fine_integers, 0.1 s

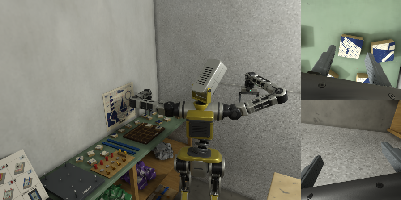R 313 -344 235, 0 0 -100, 0 100 0, 110. L 409 489 54, 0 0 -100, 64 77 0, 56. Base. Camera -1494 -64 920, 90 25 -35, 25 -97 -6
31342,-34423,23488,-21,-31415,3,11000,40862,48885,5380,-10611,-29567,-73,5588,0,0,0

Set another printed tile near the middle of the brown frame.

31341,-34422,23492,-20,-31416,4,11000,40831,48846,4480,-10288,-29680,-73,5588,-2,-1,0
